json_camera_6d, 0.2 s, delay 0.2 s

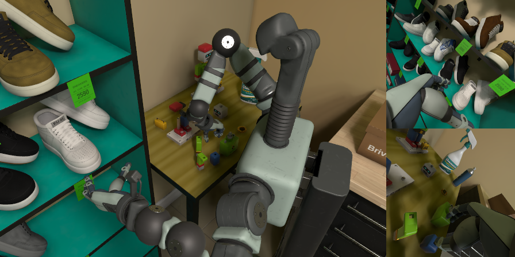R 79 35 1263, -1 75 66, 81 -39 45, 44, tips 13 11 104, 20 68 106, 6 68 105, -8 34 55. L -196 103 711, -16 -56 81, 94 -34 -5, 81, tips 13 10 103, 18 -89 104, 3 -89 105, -11 -90 102. Base. Camera 986, 1 -75 -66
{"right": {"position": [0.079, 0.035, 1.263], "rotation": [-0.593, -0.537, 0.600, 0.805, -0.390, 0.446], "gripper": 0.044, "thumb": [0.013, 0.011, 0.104], "index": [0.020, 0.068, 0.106], "middle": [0.006, 0.068, 0.105], "ring": [-0.008, 0.034, 0.055]}, "left": {"position": [-0.196, 0.103, 0.711], "rotation": [-0.306, -0.753, -0.583, 0.938, -0.343, -0.050], "gripper": 0.081, "thumb": [0.013, 0.010, 0.103], "index": [0.018, -0.089, 0.104], "middle": [0.003, -0.089, 0.105], "ring": [-0.011, -0.090, 0.102]}, "base": [0.000, 0.000, 0.000]}

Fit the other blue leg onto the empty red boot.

{"right": {"position": [0.091, 0.090, 1.276], "rotation": [-0.594, -0.536, 0.600, 0.804, -0.389, 0.450], "gripper": 0.044, "thumb": [0.013, 0.011, 0.104], "index": [0.020, 0.068, 0.106], "middle": [0.006, 0.068, 0.105], "ring": [-0.008, 0.034, 0.055]}, "left": {"position": [-0.196, 0.104, 0.710], "rotation": [-0.305, -0.753, -0.583, 0.939, -0.342, -0.049], "gripper": 0.081, "thumb": [0.013, 0.010, 0.103], "index": [0.018, -0.089, 0.104], "middle": [0.003, -0.089, 0.105], "ring": [-0.011, -0.090, 0.102]}, "base": [0.000, 0.000, 0.000]}
